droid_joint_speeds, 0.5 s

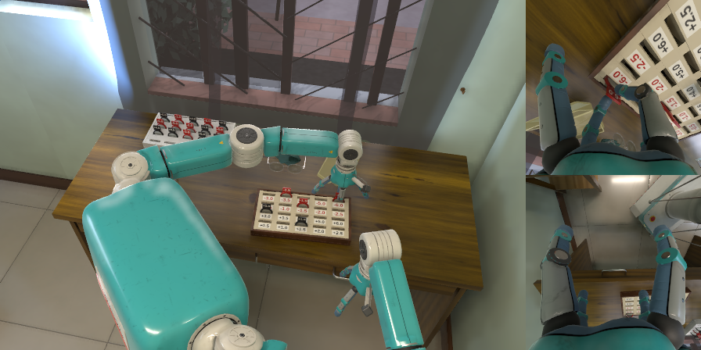R joints 75 71 -42 119 103 -108 -23, 397 -278 181, 0 0 -100, 0 100 0, 126, tips 0 -73 123, 72 0 123, 0 72 123, -72 0 123. L joints 97 13 -78 29 -85 88 -94, 622 69 62, 0 0 -100, -63 -78 0, 11, tips 0 12 123, 81 0 119, 0 -12 123, -81 0 119. Torso joints 302. Base. Camera -80 -592 1197, 35 56 -75, 85 -53 0

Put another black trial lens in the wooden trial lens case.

[0.00, 0.00, 0.00, 0.00, 0.00, 0.00, 0.00, 0.00, 0.000, 0.000, 0.000, 0.000, 0.000, 0.000, 0.000, 0.000, 0.000, 0.000, 0.000, 0.000, 0.07, 0.15, 0.03, 0.22, 0.03, 0.09, 0.10, 0.87, 0.000, 0.006, 0.000, 0.014, 0.000, -0.010, 0.000, -0.005, 0.000, -0.020, 0.000, -0.015, 0.000, 0.000, 0.000, 0.000]
